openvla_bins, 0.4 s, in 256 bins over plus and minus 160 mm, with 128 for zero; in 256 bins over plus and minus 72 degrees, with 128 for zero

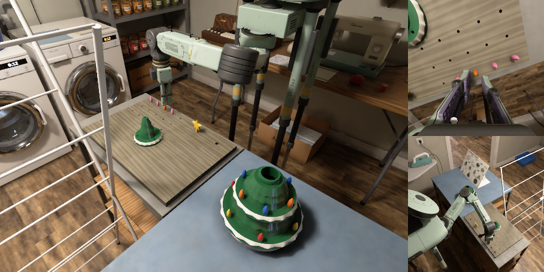R -161 -155 1005, -1 77 63, -41 -58 70, 24. Base. Camera 591, 1 -77 -63

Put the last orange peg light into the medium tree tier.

128 138 136 128 128 128 51 128 128 128
